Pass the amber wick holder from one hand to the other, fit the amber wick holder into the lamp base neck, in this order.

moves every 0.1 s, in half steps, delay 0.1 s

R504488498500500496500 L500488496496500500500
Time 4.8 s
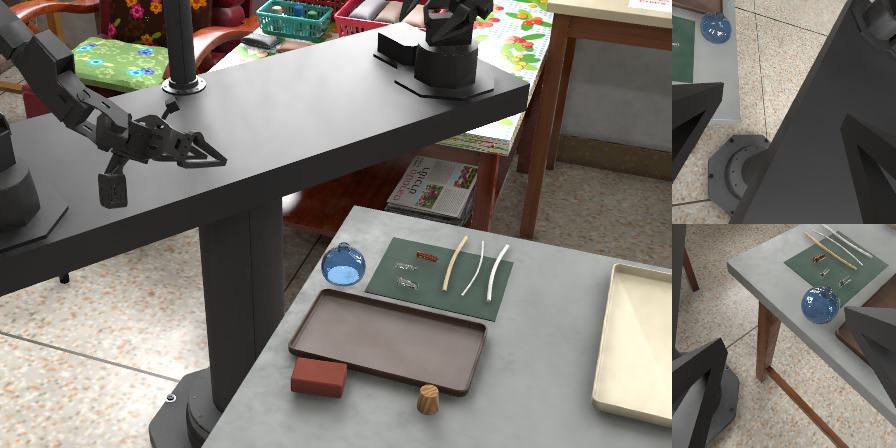C533 R461662536580554526550464421066 L539637606441556441421474555066

L499500488498494500500
L497520474500486502500
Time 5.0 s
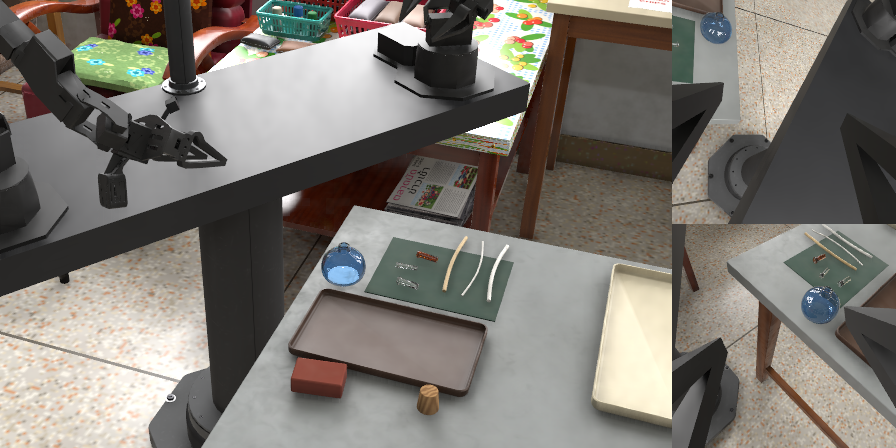C533 R461662536580554526550464421066 L539637606442556441420474554066

L495546454502474502500
L495568434502464502500
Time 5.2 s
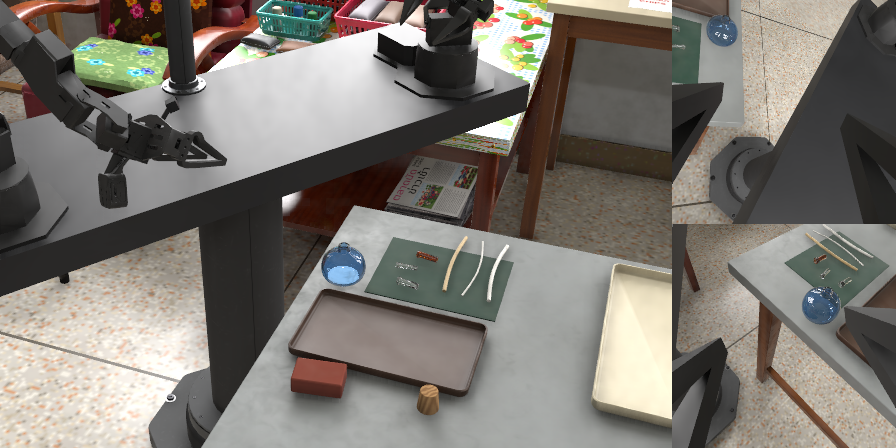C533 R461662536580554526550464421066 L539639604444556439418474551066

L498576422500456500500
L501580417500452498500
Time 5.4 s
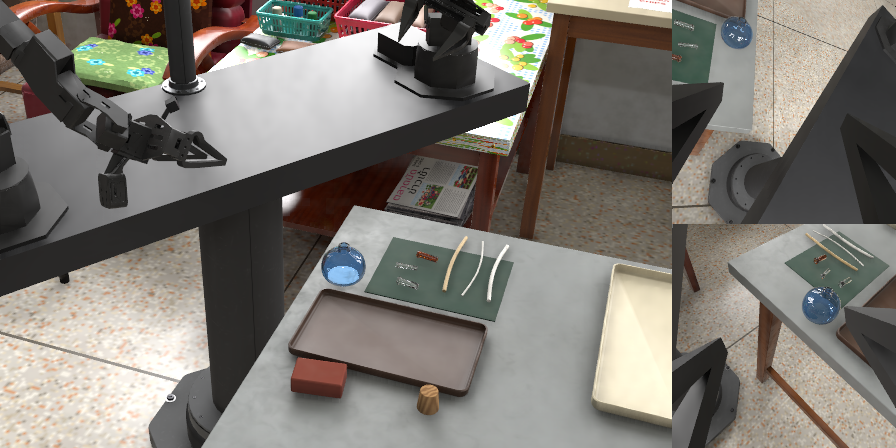C533 R461662536580554526550464421066 L539646597452556433412473540066

L505576417500450496500
L507566415499450492500
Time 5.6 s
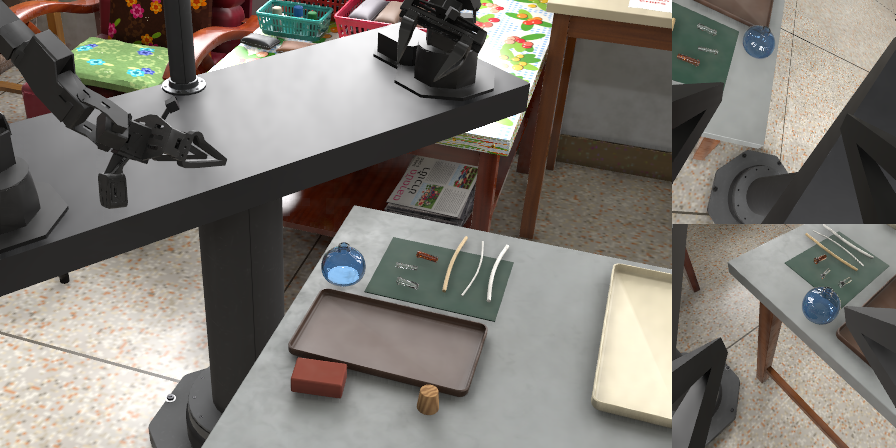C533 R461662536580554526550464421066 L539651592459557428409474531066

L507558415499450490500
L505544411497450490500
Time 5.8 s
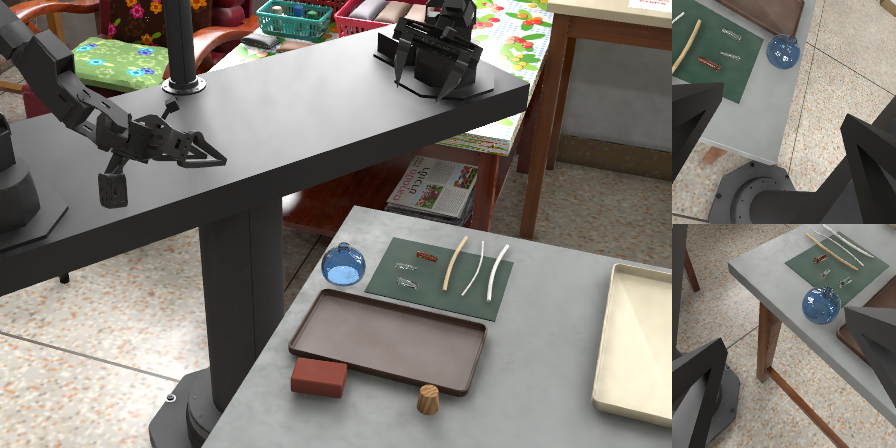C533 R461662536580554526550464421066 L540660585474559424404477515066

L503536411497450490500
L503536415499452486500
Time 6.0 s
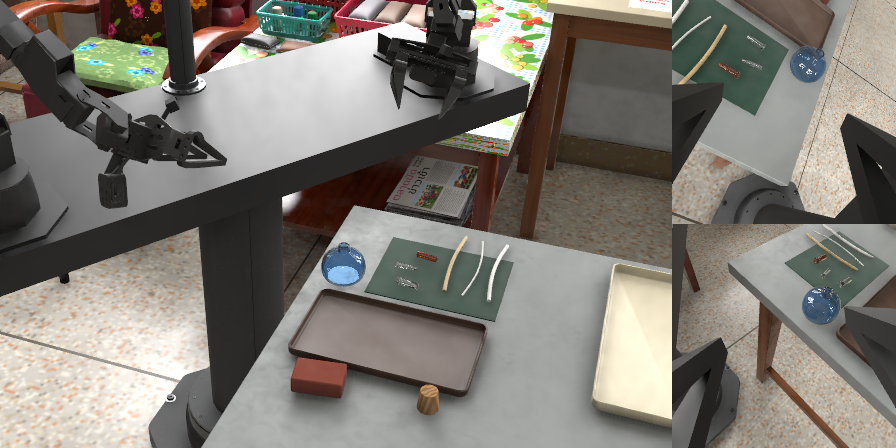C533 R461662536580554526550464421066 L540664578486560421402479502066

L506538423501452486500
L507538431501452486500
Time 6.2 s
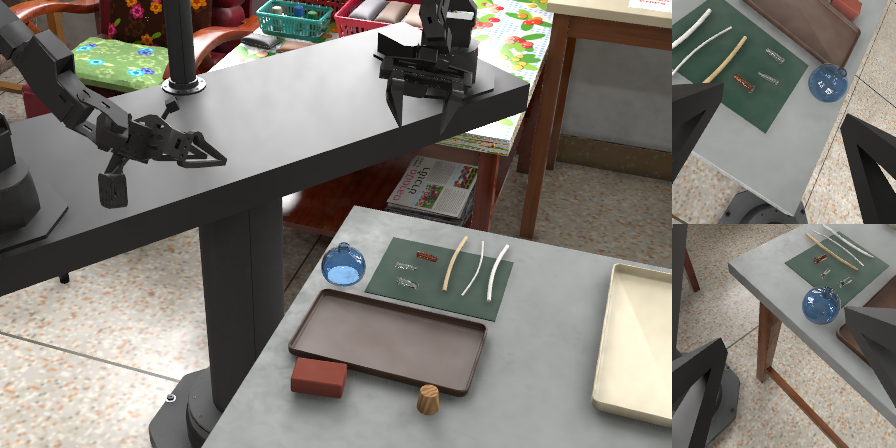C533 R461662536580554526550464421066 L541669573499561421402484489066

L506536437501450488500
L504532439501452488500
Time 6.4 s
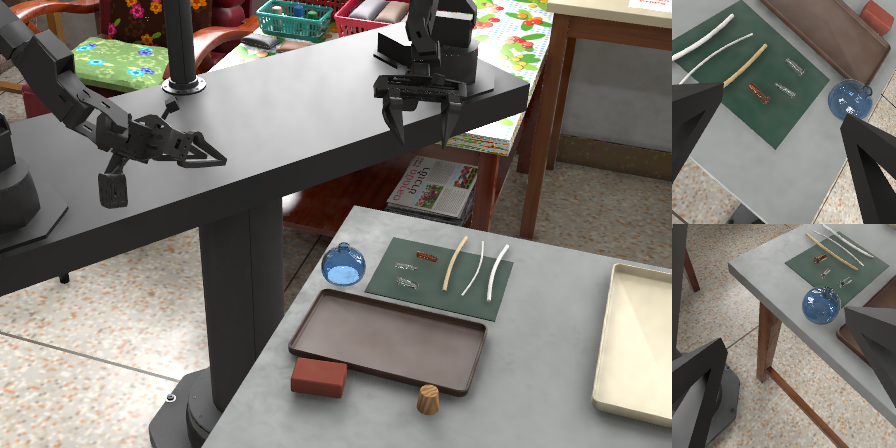C533 R461662536580554526550464421066 L542672569509562422403487479066

L502530443503450490500
L498530446503452490500
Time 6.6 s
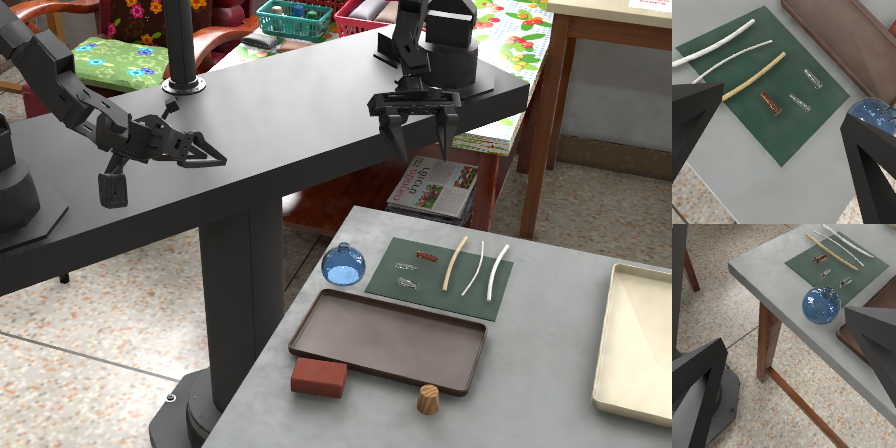C533 R461662536580554526550464421066 L543677564525563426408492463066

L499528448503450492500
L495526450504452496500
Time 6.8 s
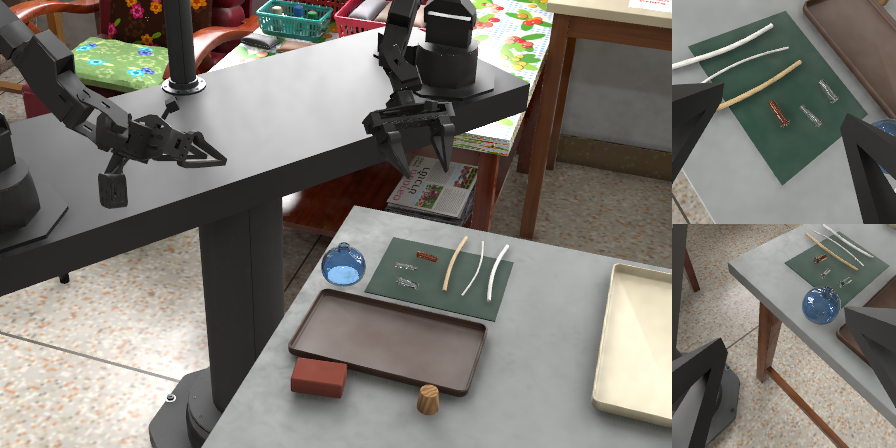C533 R461662536580554526550464421066 L543681561536563432413496450066

L495524454504452498500
L495524456504452502500
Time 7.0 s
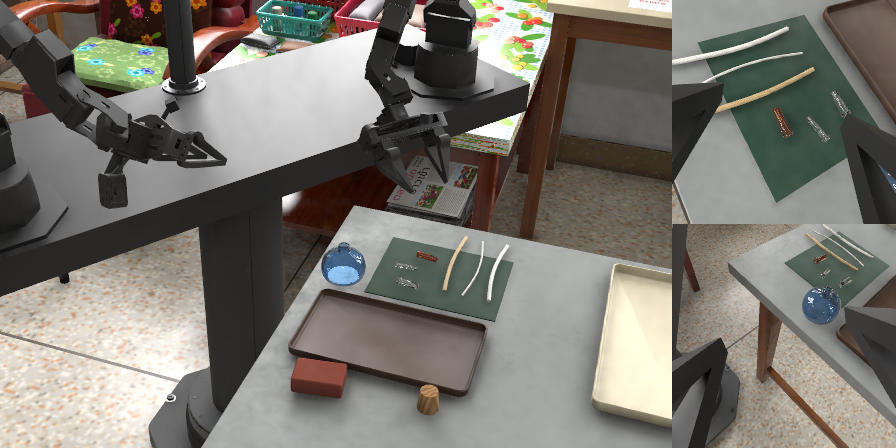C533 R461662536580554526550464421066 L544684557546564439421498439066

L500524458504450504500
L504522459505450508500
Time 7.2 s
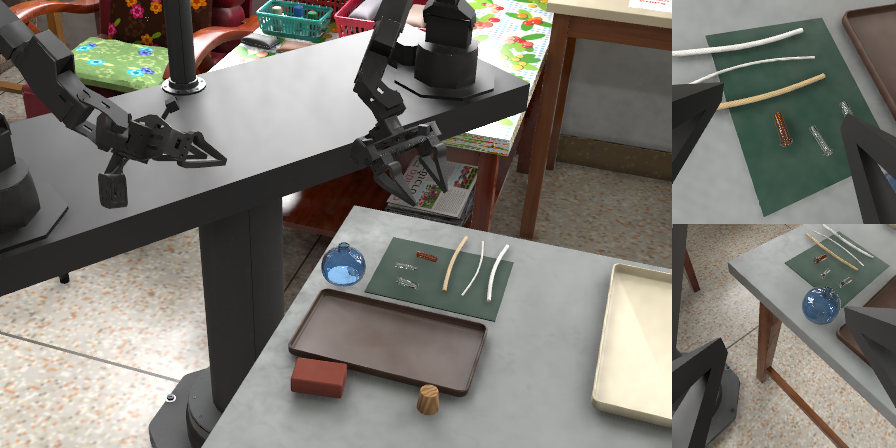C533 R461662536580554526550464421066 L544686555552565445427500431066

L506520459505450512500
L506518459505450514500
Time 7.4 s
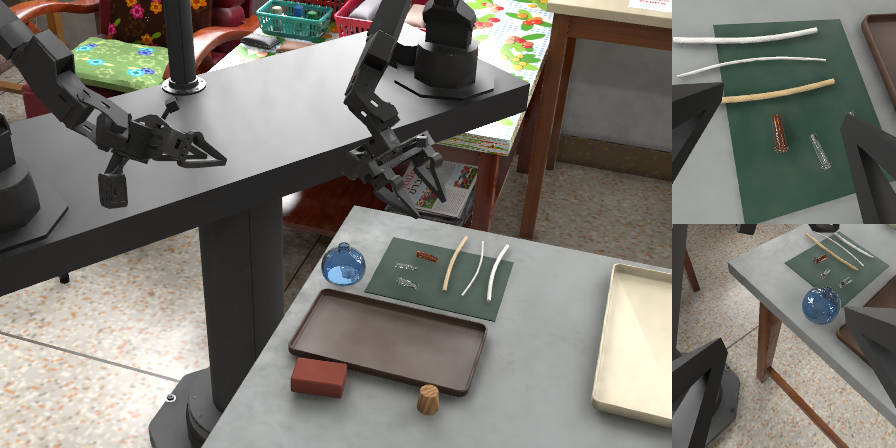C533 R461662536580554526550464421066 L544690552559568456440501420066

L508516459504452516500
L506512463504458518500
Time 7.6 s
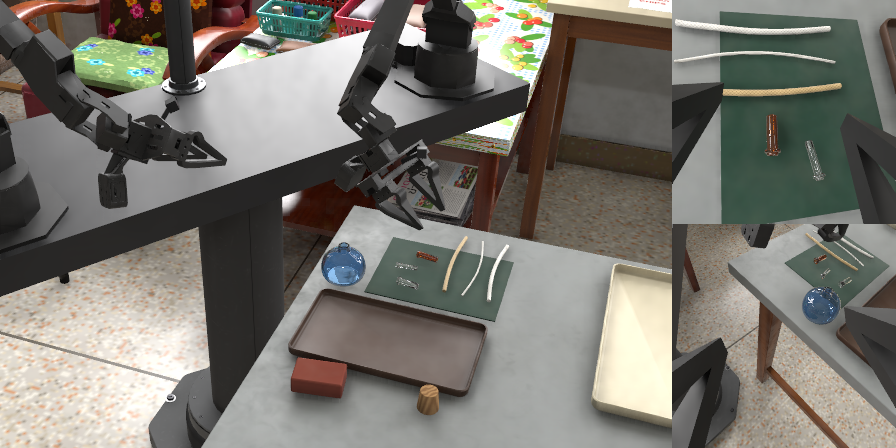C533 R461662536580554526550464421066 L544693550561570463448501415066

L503506468502468516500
L499498474501476514500
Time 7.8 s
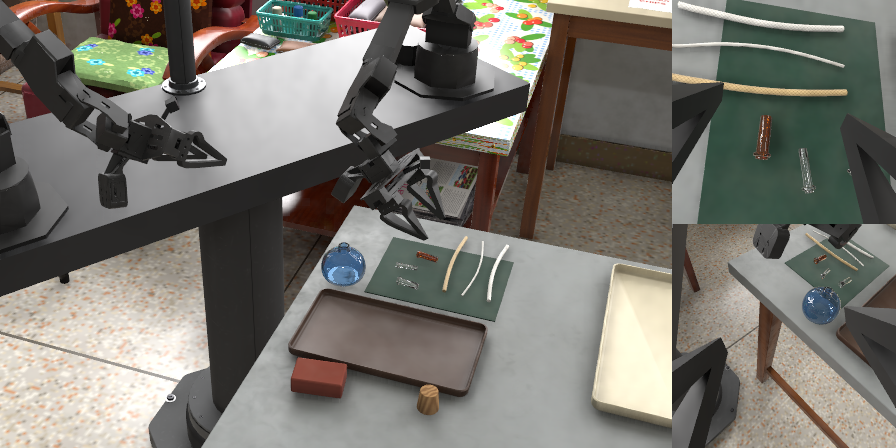C533 R461662536580554526550464421066 L545696548562574474460501408066

L500490480499484510500
hold
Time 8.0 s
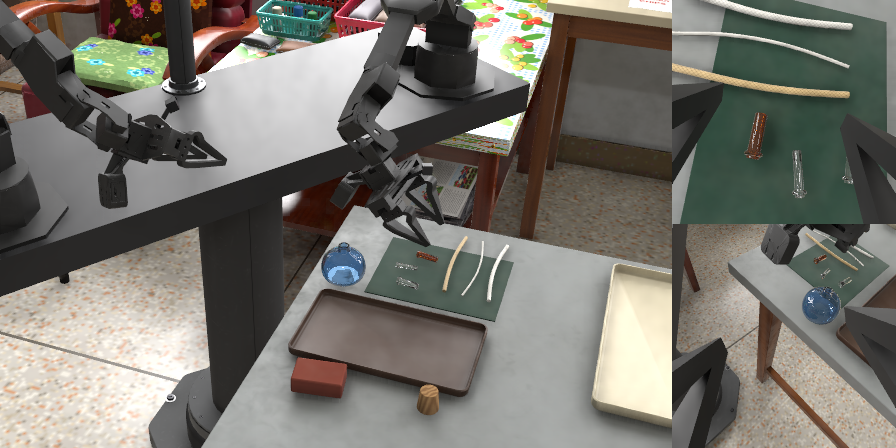C533 R461662536580554526550464421066 L545697547561576477464501407066

hold
L501480488
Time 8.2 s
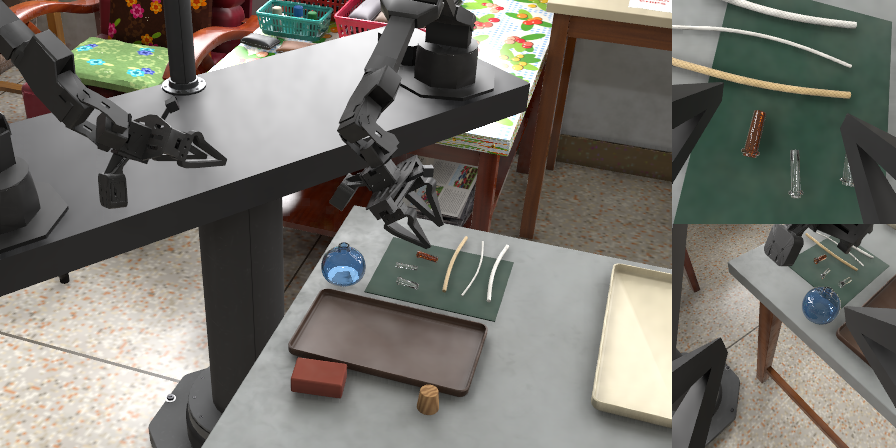C533 R461662536580554526550464421066 L545697547560577479466501406066

L501480488496500500468
L507490489
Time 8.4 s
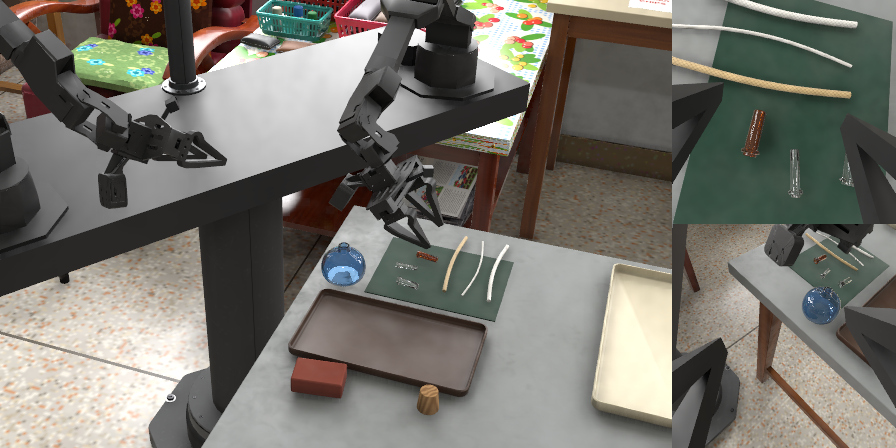C533 R461662536580554526550464421066 L545697547560577479466501406066

L515506494496500498500
L522526500
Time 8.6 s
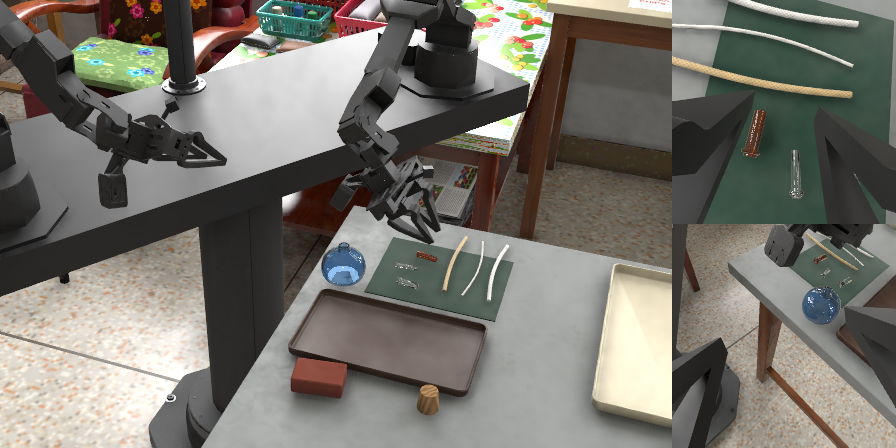C533 R461662536580554526550464421066 L545698547560577479466501406034

L527544507
L523550508496500498500
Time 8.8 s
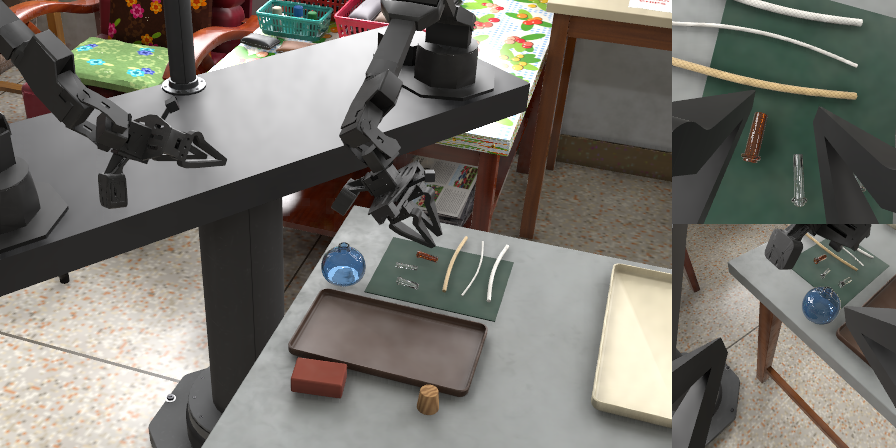C533 R461662536580554526550464421066 L546702548561576479466501406034

L517544504
L510532501496502500500
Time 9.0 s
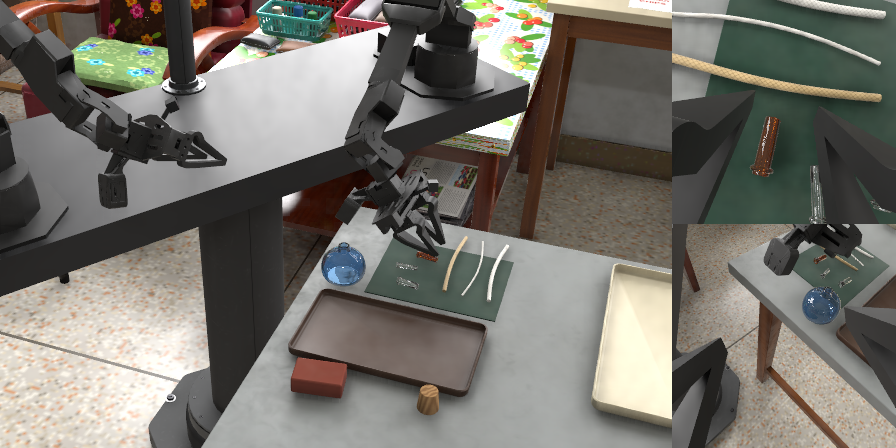C533 R461662536580554526550464421066 L548706548561576478466501406034

L508518497
L508506495
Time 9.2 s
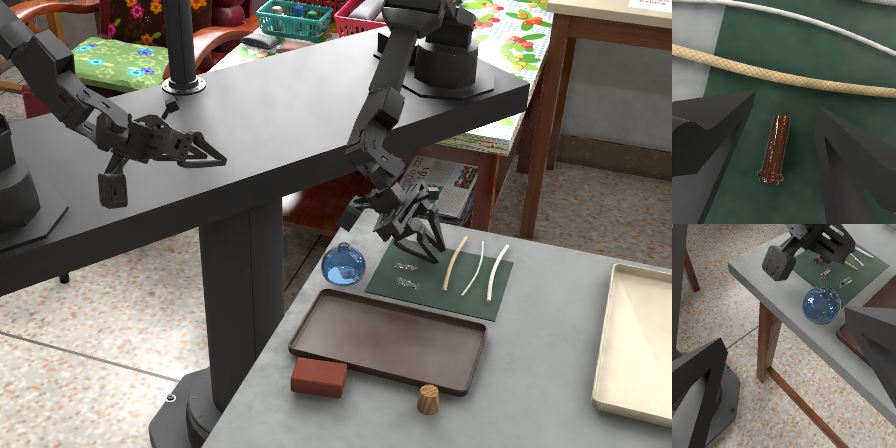C533 R461662536580554526550464421066 L548710549561576478465500406034

L507498493496500500500
hold
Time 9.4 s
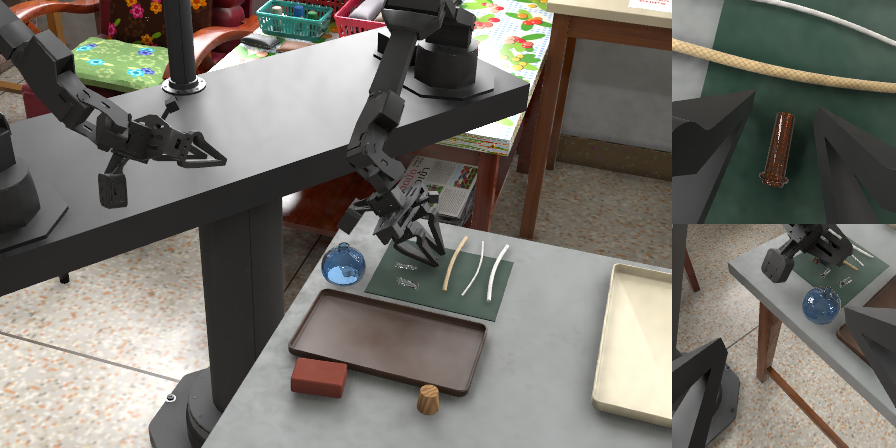C533 R461662536580554526550464421066 L548710549561576477465500406035

hold
L501490492
L495486488494500501500
L490484485
L488482483492498503500
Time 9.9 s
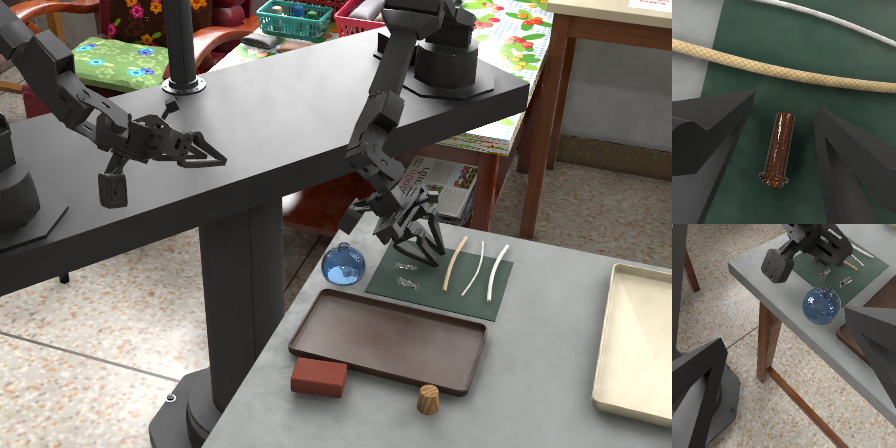C533 R461662536580554526550464421066 L548710549561576477465500406035

L488482481
hold
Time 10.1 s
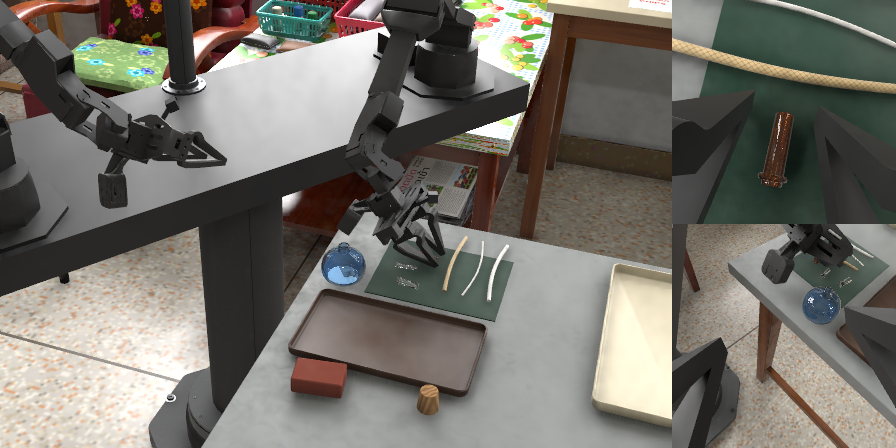C533 R461662536580554526550464421066 L548710549561576478465500406035

hold
L490482485492502503466
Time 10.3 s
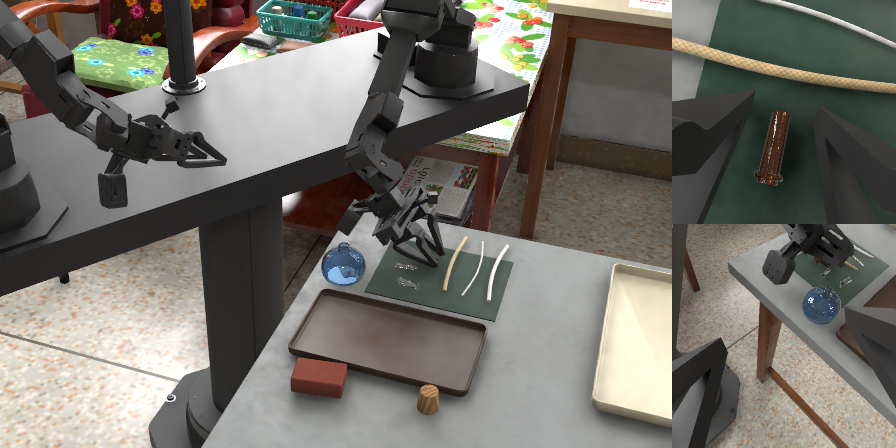C533 R461662536580554526550464421066 L548710548561576478466500406035

hold
L491482487
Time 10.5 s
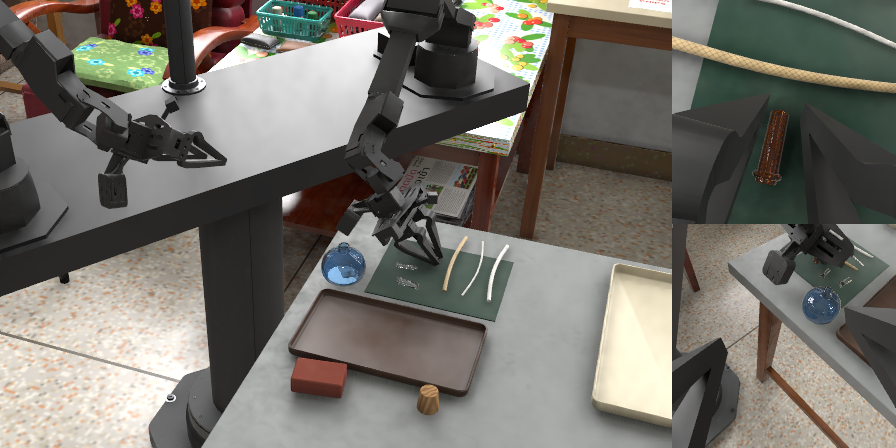C533 R461662536580554526550464421066 L547710548561576477466499406009

hold
L493472489490500501500
L493452489482502498500
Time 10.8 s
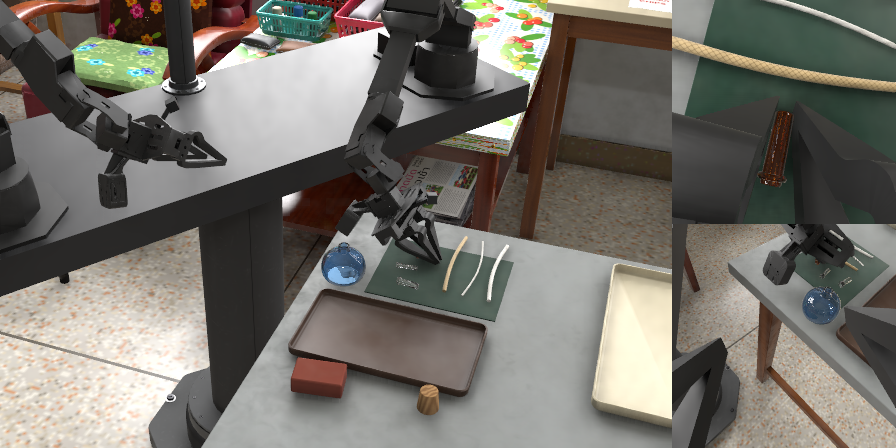C533 R461662536580554526550464421066 L547710548560576477465499406009

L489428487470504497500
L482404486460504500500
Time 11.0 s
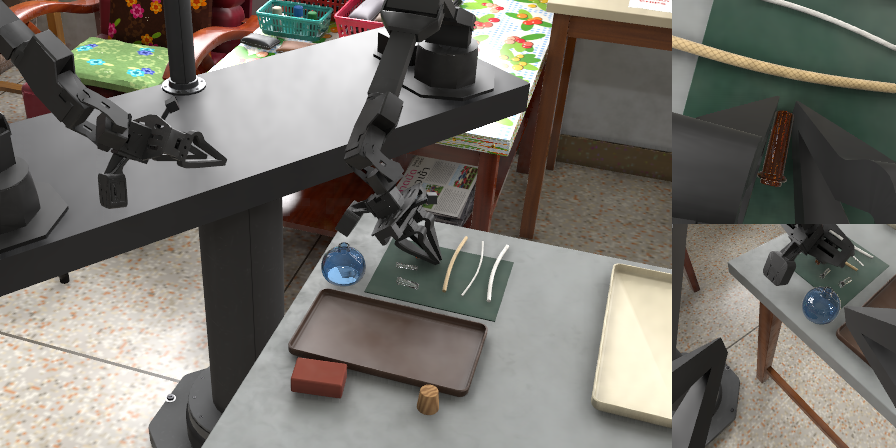C533 R461662536580554526550464421066 L547710548561575475466497406009

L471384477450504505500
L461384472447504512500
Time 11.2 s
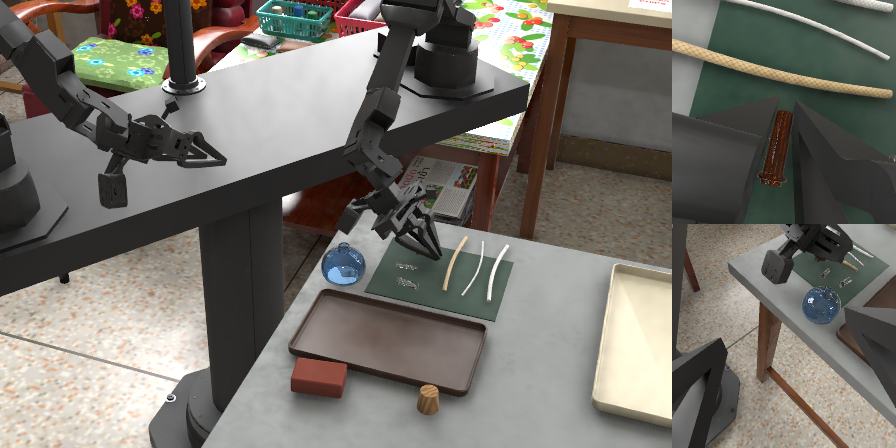C533 R461662536580554526550464421066 L547707548562573470466490407009

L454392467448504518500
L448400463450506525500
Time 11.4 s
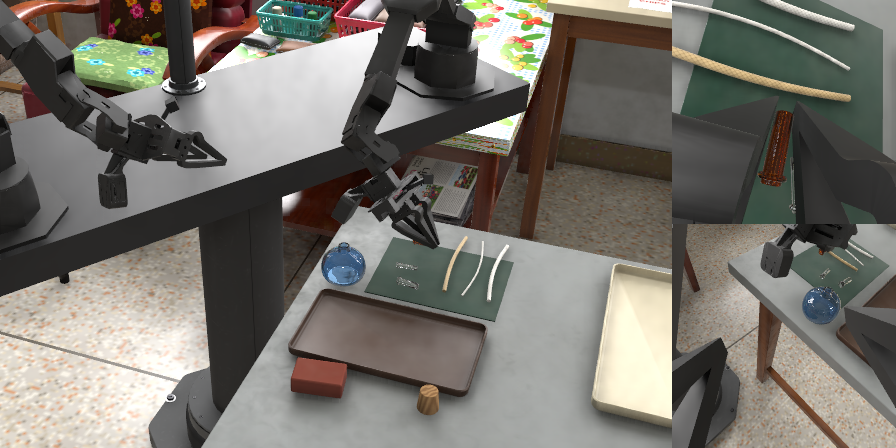C533 R461662536580554526550464421066 L544699546560569459466475409010

L443406458453504531500
L439410454455504535500
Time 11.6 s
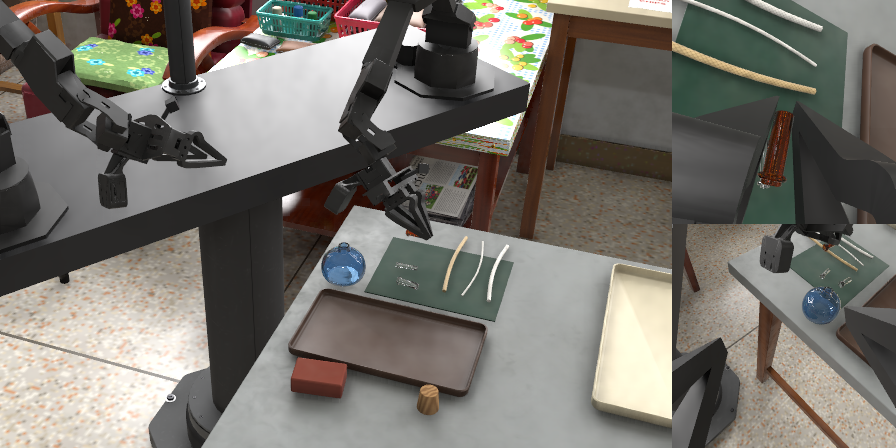C533 R461662536580554526550464421066 L541695544555567450468462413009

L435414453458502539500
L433416453460502544500
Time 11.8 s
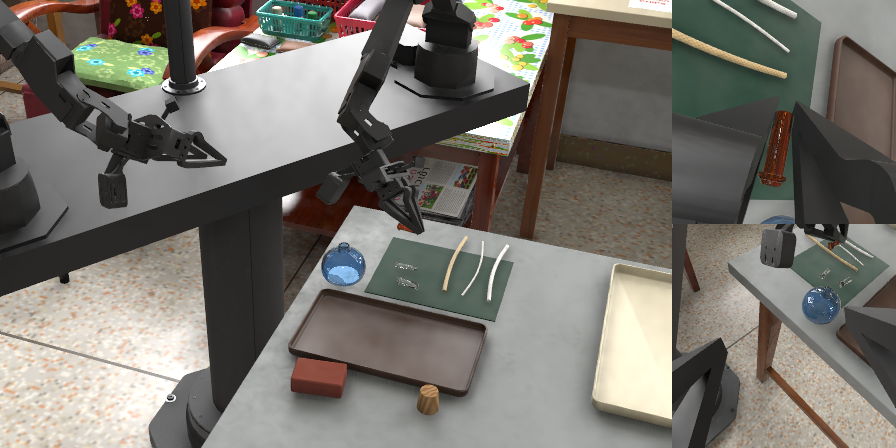C533 R461662536580554526550464421066 L537691541549566444472451417009

L435414451463500548500
L440410446463498550500
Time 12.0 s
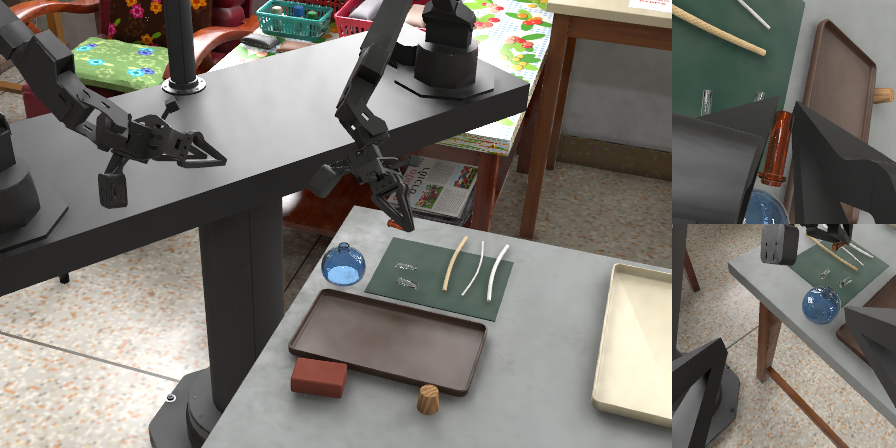C533 R461662536580554526550464421066 L533690539542567439477442421009

L446414443465496552500
L450424445467496552500
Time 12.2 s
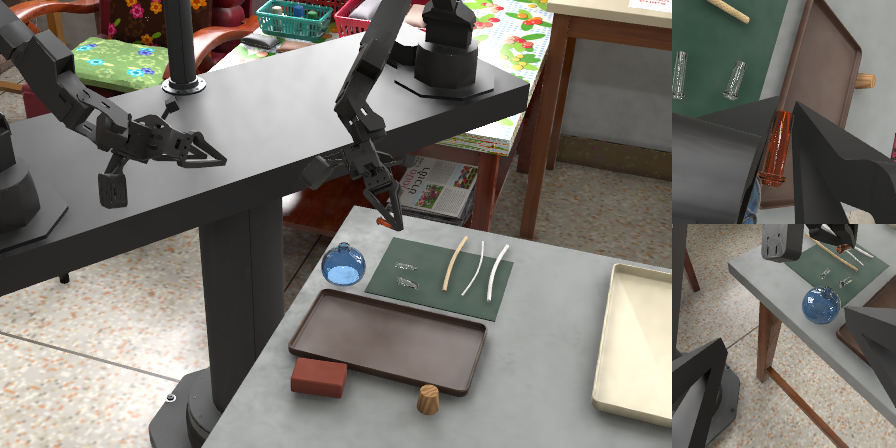C533 R461662536580554526550464421066 L528687536534567434486435426009

L454434448471494551500
L457444450475494551500
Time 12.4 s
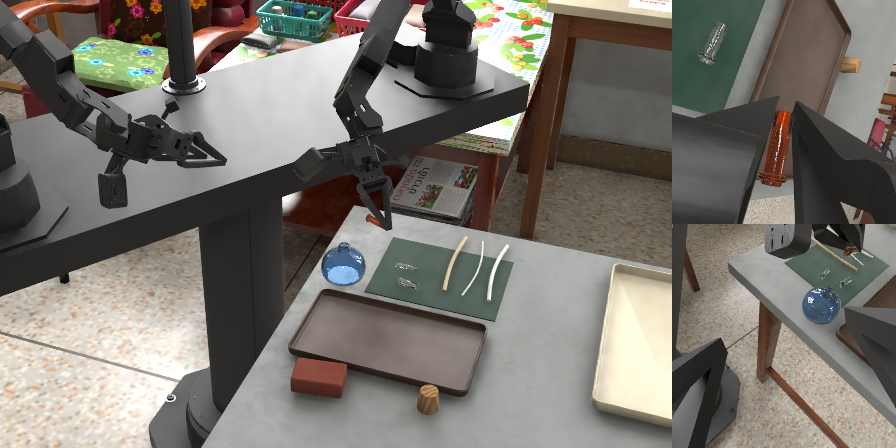C533 R461662536580554526550464421066 L524685533526567431495429430009

L457452452479494552500
L457458454481496552500
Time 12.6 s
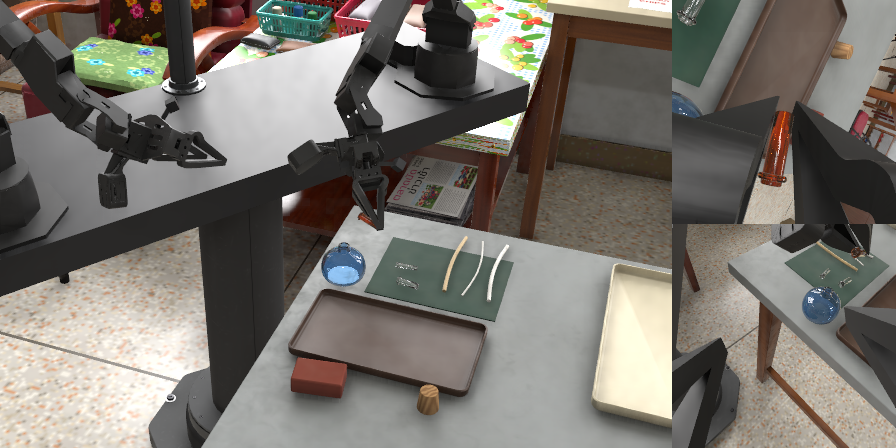C533 R461662536580554526550464421066 L521683530519566428506426433009

R517490492496498496500 L461464458483494552500
R539492484488492497500 L464464460485494552500
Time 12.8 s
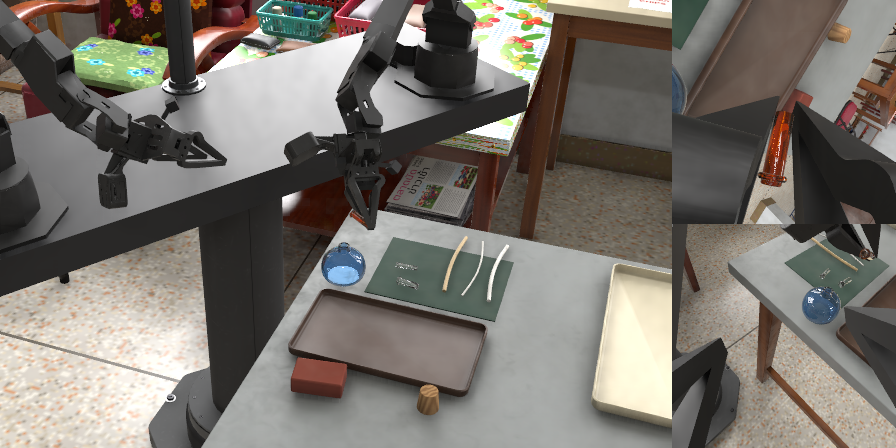C533 R461662536580554526550464421066 L517682527511566426517425436009

R570494473480484498500 L464462462485494552500
R599494462476476497500 L466462463486494554500
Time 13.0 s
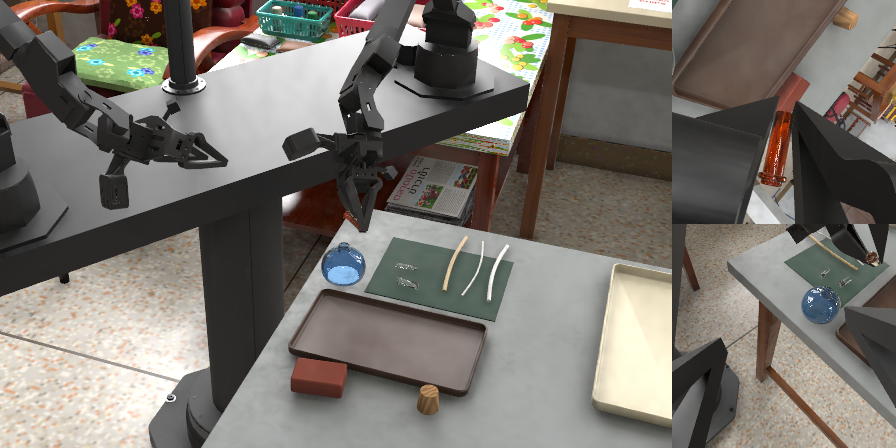C533 R463663535579555526552463423066 L514682525504565424528427438009

R618498454475470493500 L470462463486492554500
R629498444479470488500 L472462465487492554500
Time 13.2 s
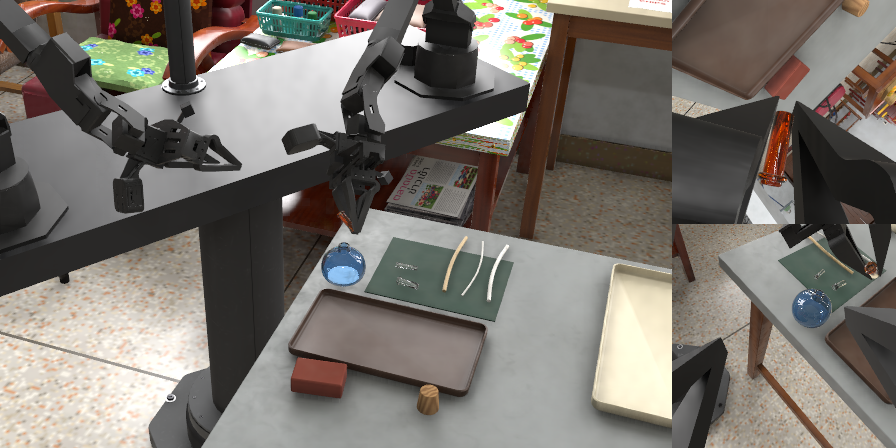C533 R471664532577557528557458429066 L512681523496564423539430440009

R627498445484472484500 L476462466487492550500
R617496446490476479500 L479464468489492545500
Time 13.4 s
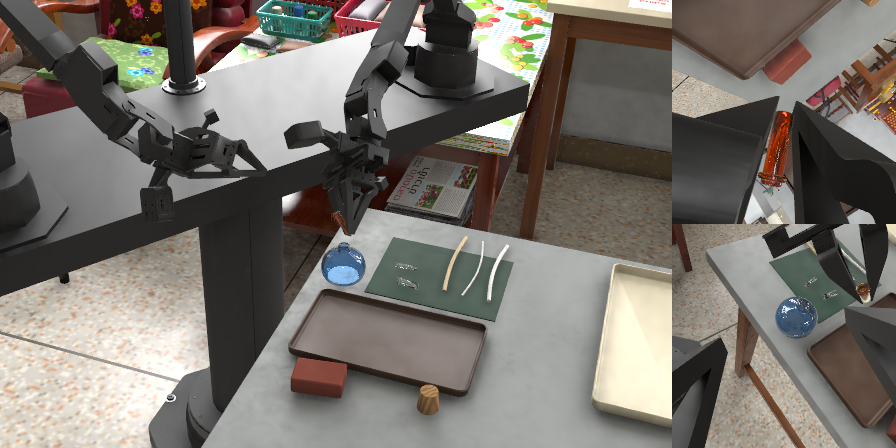C533 R478665529576558530561454435066 L510681522491562422547433442009

R599494449496482478500 L483464472490492539500
R578490460500486480500 L487464475491494531500
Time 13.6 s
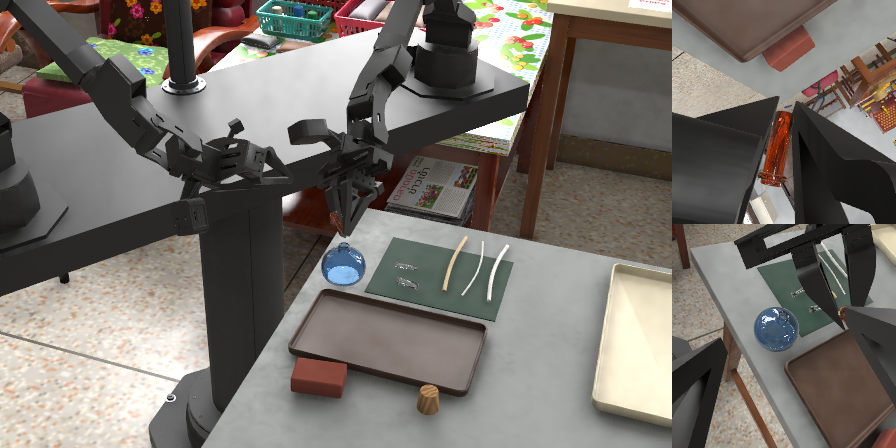C533 R489666525576555535564449442066 L508681520484559421557440444009

R555486470500490484500 L494464481490496523500
R534482480 L496464482
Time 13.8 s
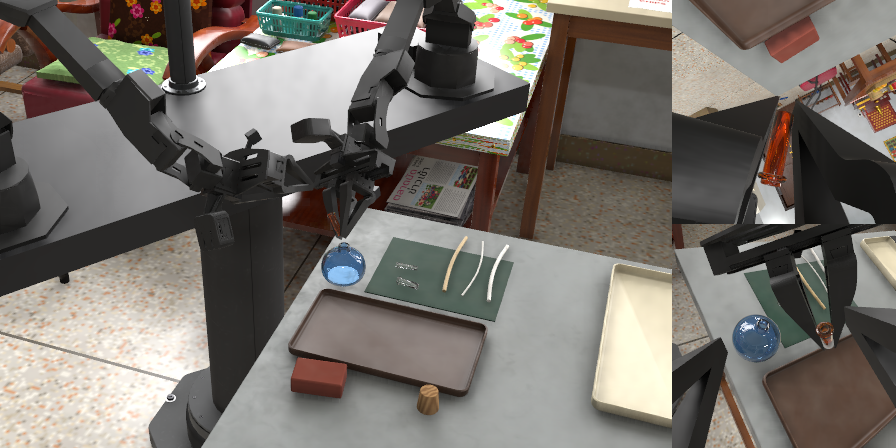C533 R494667522576552539564447445066 L507681519481557420563444445009

hold
hold
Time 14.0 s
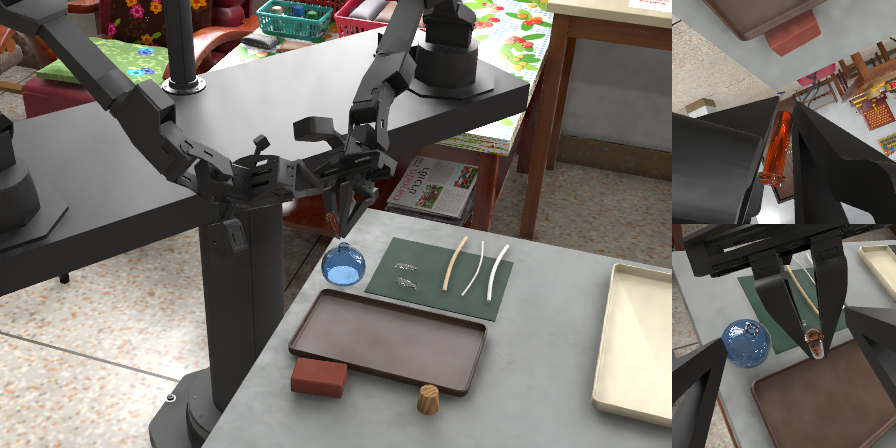C533 R496667521576550540564446446066 L507680519480556419564445446009

hold
R518490478495504494466
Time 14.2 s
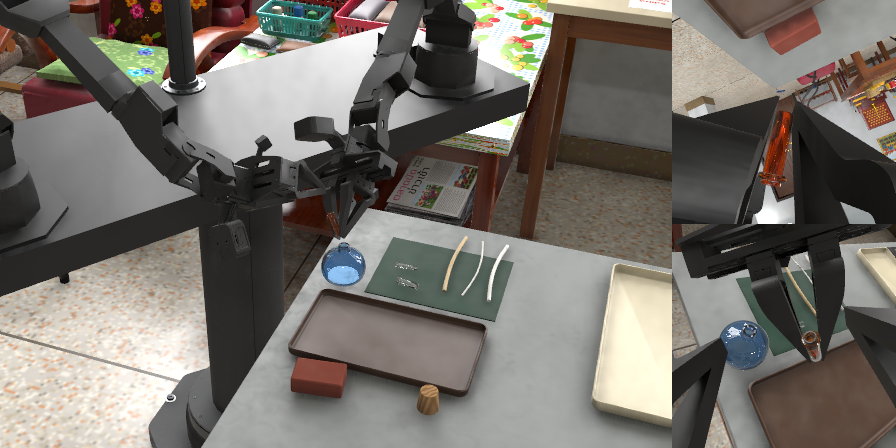C533 R497667521576550540564446446066 L507680519480556420564446446009

R529500469491504495500
R541510470489504495500
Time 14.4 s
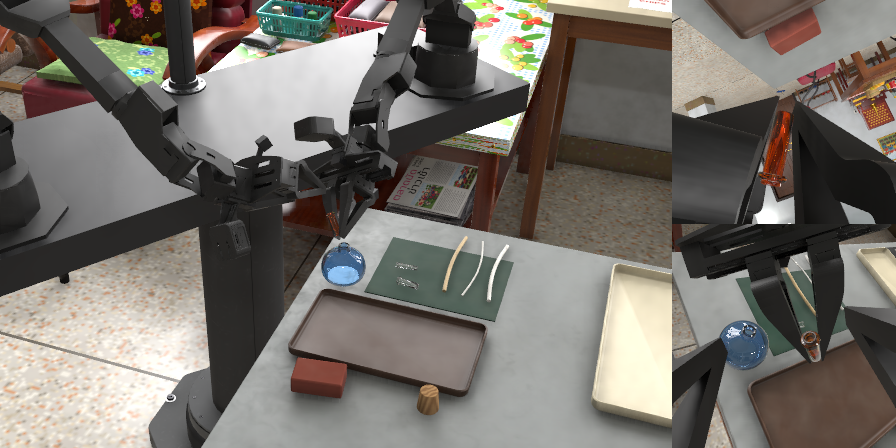C533 R497668521577550540564446446045 L507680519480556420564446446009

R548510479489500495500
R543506491489498495500
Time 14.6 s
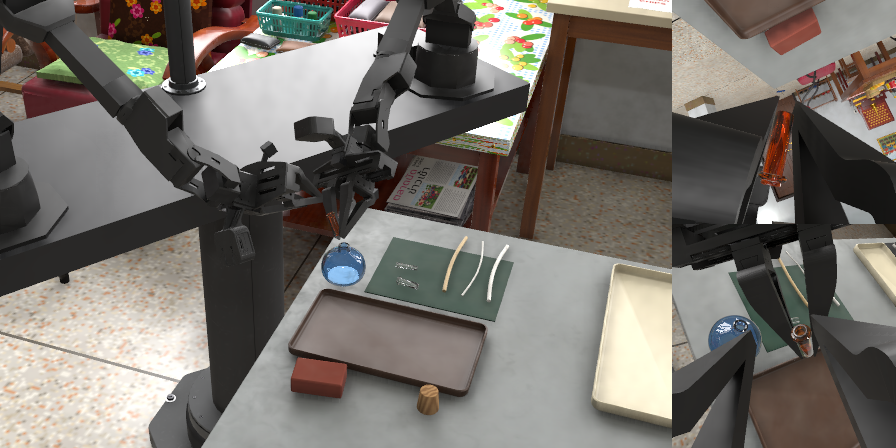C533 R500670518577551538563445446032 L507680519480556420564446446009

R536498502
hold
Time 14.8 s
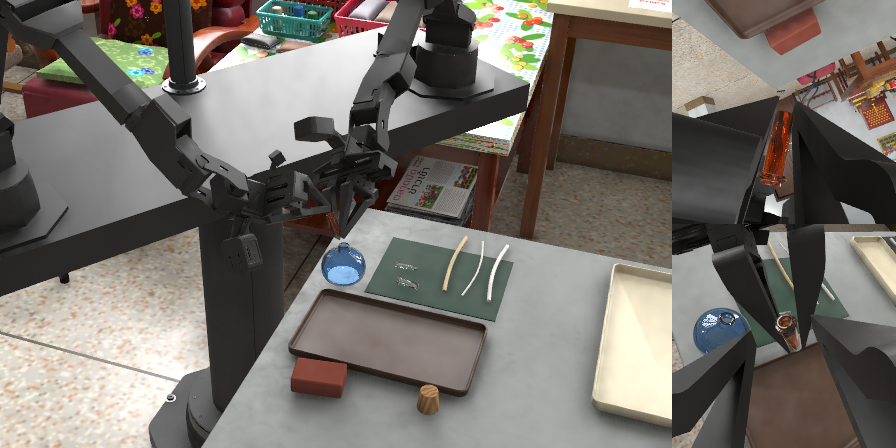C533 R502672517577552537564444447032 L507680519480556420564446446009

hold
hold
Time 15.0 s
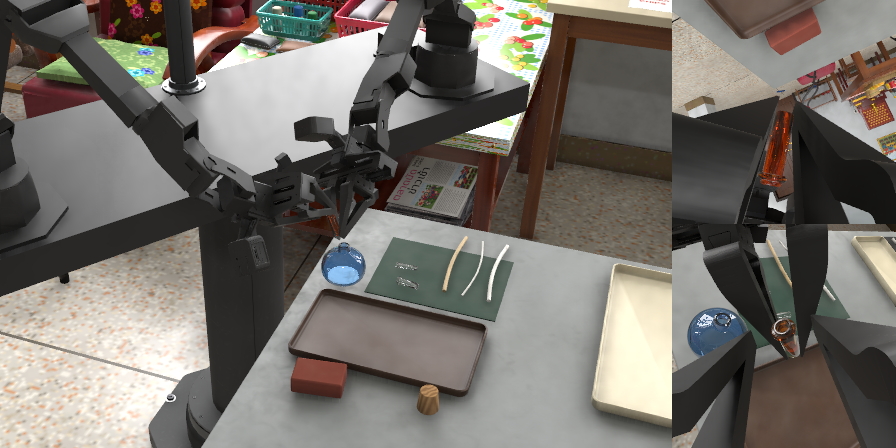C533 R504673518577553537564443448032 L507680519480556420564446446009

R512480499
hold
R516482500497500494500
R521482504
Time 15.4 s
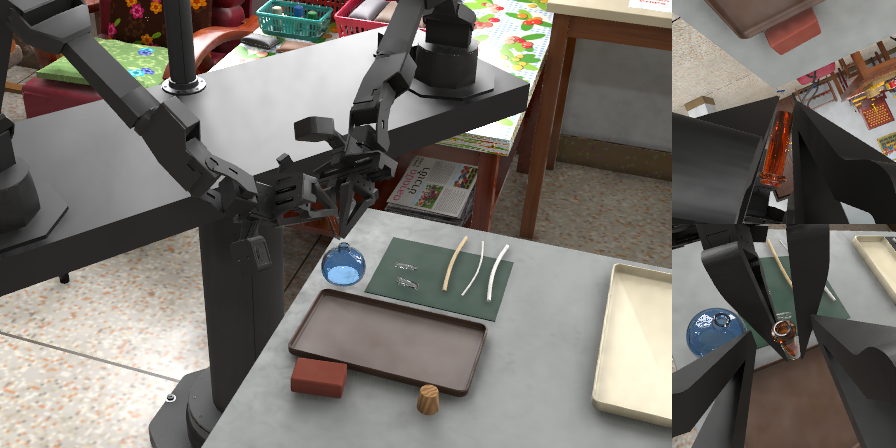C533 R504673518577553537564443448032 L507680518480556420564446446009

R523484506499500494500
R521482506
